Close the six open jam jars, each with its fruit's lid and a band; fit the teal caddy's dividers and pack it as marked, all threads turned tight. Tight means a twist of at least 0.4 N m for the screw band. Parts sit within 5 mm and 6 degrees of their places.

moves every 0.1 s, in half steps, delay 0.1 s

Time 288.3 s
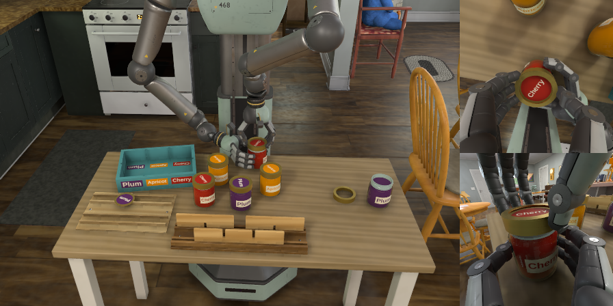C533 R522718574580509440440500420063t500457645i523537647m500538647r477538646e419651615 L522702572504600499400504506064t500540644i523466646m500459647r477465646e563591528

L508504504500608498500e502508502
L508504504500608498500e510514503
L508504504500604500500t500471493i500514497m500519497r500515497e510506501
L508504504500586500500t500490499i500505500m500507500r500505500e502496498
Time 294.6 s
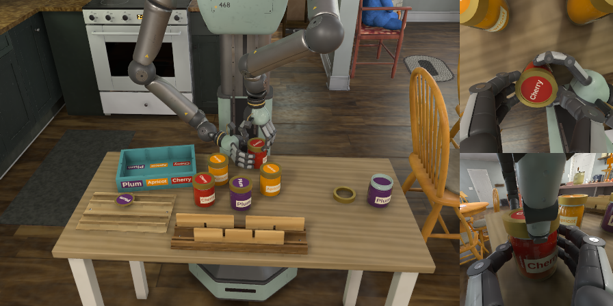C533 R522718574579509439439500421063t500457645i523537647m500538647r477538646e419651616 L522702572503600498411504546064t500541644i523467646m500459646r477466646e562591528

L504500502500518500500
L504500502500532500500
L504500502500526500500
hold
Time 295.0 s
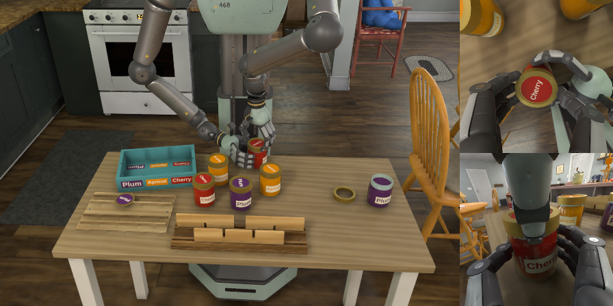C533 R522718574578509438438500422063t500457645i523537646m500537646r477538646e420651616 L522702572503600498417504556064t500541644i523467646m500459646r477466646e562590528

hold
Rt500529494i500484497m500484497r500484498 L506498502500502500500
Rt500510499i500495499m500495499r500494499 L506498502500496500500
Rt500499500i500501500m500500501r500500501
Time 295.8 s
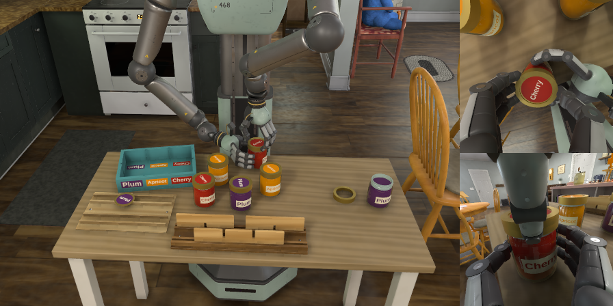C533 R522718574579509440439500420068t500454645i523538646m500539647r477539646e419651616 L522702572503600499416503554064t500541644i523467646m500459646r477466647e562590528

R483498513t500495500i500508500m500508500r500508500 L502484500498500498500
R469496524t500490500i500512500m500511500r500511500 L502472500
R460496532t500488500i500512500m500512500r500511500 L500464502
R466496528t500493500 L500468502
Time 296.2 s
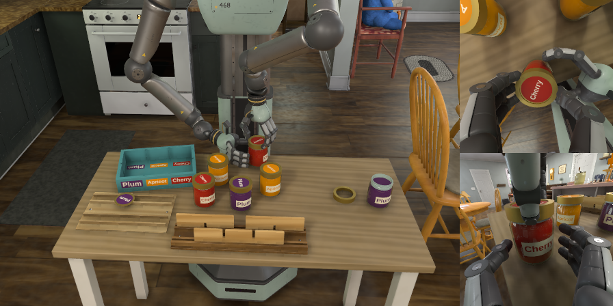C533 R517717577580509440440500420082t500448645i523547647m500547647r477548647e416649617 L522699572504600498416504555064t500541644i523467646m500459647r477465647e562589527

R479496519t500498500 L500472504
R491498510t500502500i500502500
L502492500
hold
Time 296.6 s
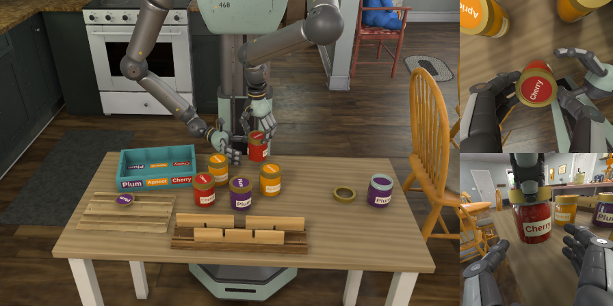C533 R513717581580509440440500420091t500444645i523553647m500553647r477553647e412648619 L522695572504600498416504555064t500541644i523467646m500459647r477465647e561585527

hold
R500498502
hold
R500492504t500504500i500496500m500497500r500497500 L506496500500496500500
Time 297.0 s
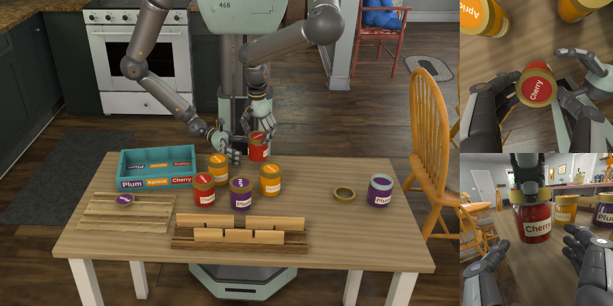C533 R513717581580509440440500420091t500445645i523553647m500553647r477553647e412648619 L522695572504600498416504555064t500541644i523467646m500459647r477465647e562585527

R498478504t500506500i500495500m500493500r500495500e485492487 L516496495500486502500
R492454502500500502500t500505500i500495500m500490500e461476478 L535496486500472502500
R484424493502500506500i500495500m500495500r500495500e434456470 L554496473500456502500t500462489i500516497r500521495
R469410482505500512500t500502500i500495500m500496500r500495500e414434467 L562498465500446502500e610504508
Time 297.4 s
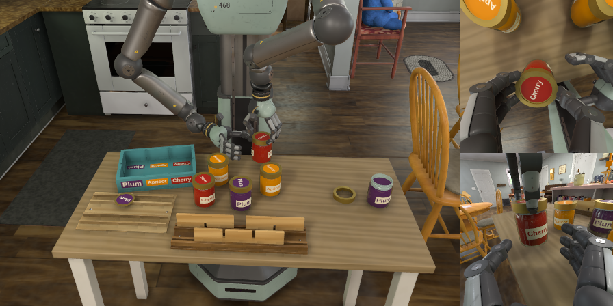C533 R511709581580510440440500420079t500449645i523549647m500546647r477549647e408645617 L527695570503600499409504541064t500541644i523467646m500459647r477465647e567585526

R448418469509498521500t500502500i500495500r500495500e404414467 L564498461500442502500e621514519
R428438458512498529500t500503500e405402471 L560498459500440500500
R415460449514498533500t500504500e415396475 L557498455500438500500
R411482449516498535500t500501500e429398482 L551496453498438502500
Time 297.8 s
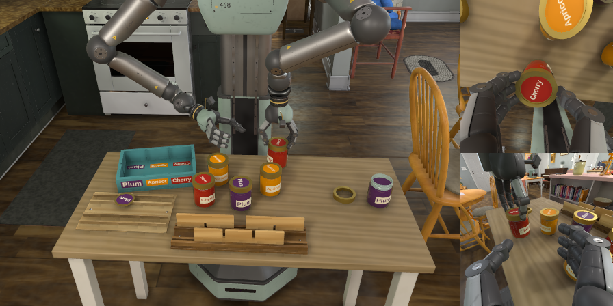C533 R498694573576529443441496419075t500451645i523544647m500544647r477544647e388628610 L541696560503600500400503497064t500541644i523467646m500459647r477465647e592586529

R409494445516498535500t500505500i500497500m500497500r500497500 L547496451498440500500
R409500443516496535500t500501500i500499500m500499500r500499500 L541498446500440500500
R409502445518496537500t500502500m500499500r500499500 L537498442500440500500
R409502445518496537500t500501500i500501500m500501500r500501500 L531498440500440500500
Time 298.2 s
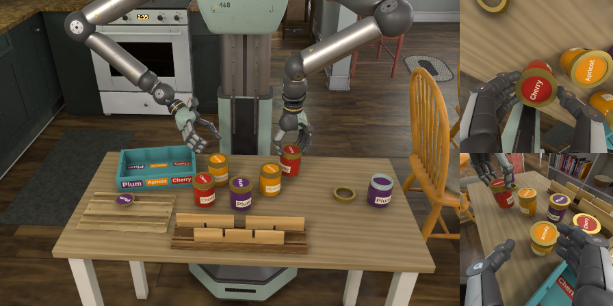C533 R477694560566556450445491417071t500454645i523542647m500543647r477542647e375607608 L551696548502600501412502453064t500541644i523467646m500459647r477465647e608583535

R411502445518494537500 L526496437500440500500
R409502443518494537500 L520496433500440500500
R409502443520494537500 L514498429500440500500
R409504443520494535500 L506498426500440498500
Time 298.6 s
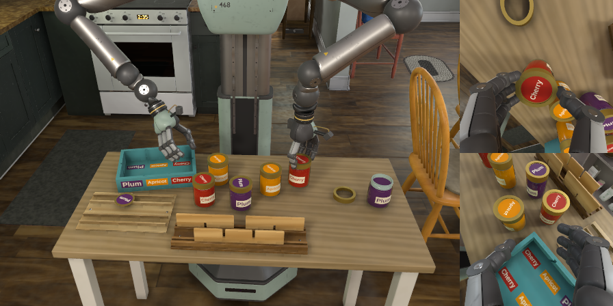C533 R457695548549578461451488414071t500455645i523543647m500543647r477543647e370593607 L556696534501600503442503419064t500541644i523467646m500459647r477465647e615582539

R407504443520494535500e507478450 L500498422500440498500
R409506445522494537500 L498506432500448500500e479508489
R409504443522492537500 L499520452500462500500e477512489
R411506443522492535500 L499526474500478500500
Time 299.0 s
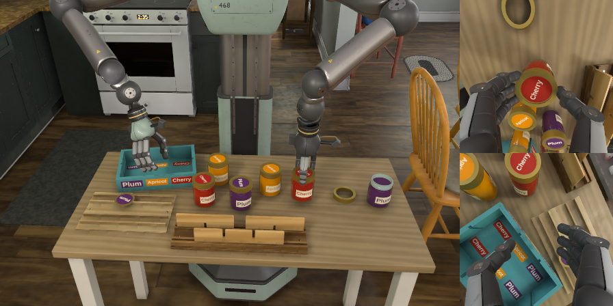C533 R436697535528593476458489410071t500455645i523543647m500543647r477543647e370587599 L556698518501600504480504402064t500541644i523467646m500459647r477465647e613583537

R413508445522494535500 L500520492
R421522450520494533500 L500512500t500480497i500508499m500513499r500511498
R432546456519494527500 Lt500501500i500501500m500501500r500501500
R454558469515494519500 L500500504500500500500i500499500m500499500r500499500
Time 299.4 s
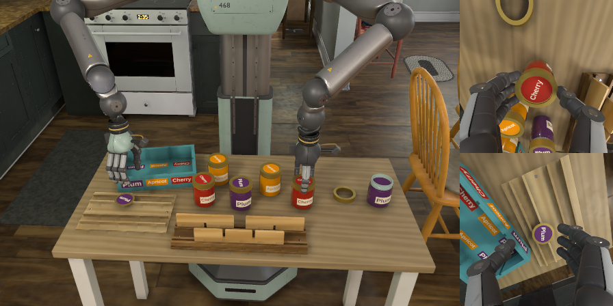C533 R416701523506599492464494407071t500455645i523543647m500543647r477543647e376587584 L556702515500600504487504401065t500542645i523467647m500459647r477465647e610586536

R479552485507496510500
R494534498 Lt500499500i500498500m500499500r500498500
Lm500499500
R502500504498500502500 Lt500503500i500494500m500495500r500495500
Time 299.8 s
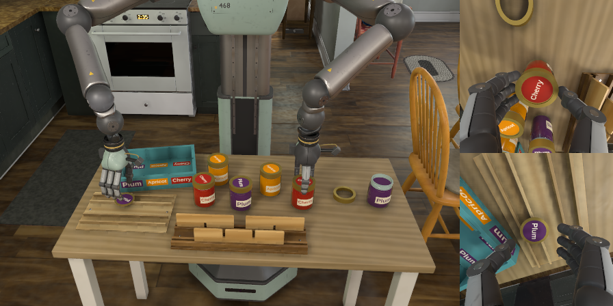C533 R411710520499600497466497406071t500455645i523543647m500543647r477543647e383593575 L556703515501600504487504401069t500544645i523465647m500458647r477464647e610586536

Lt500507500i500486500m500492500r500489500
Lt500509500i500486500r500489500
Lt500507500i500491500m500496500
Lt500502500i500497500m500499500
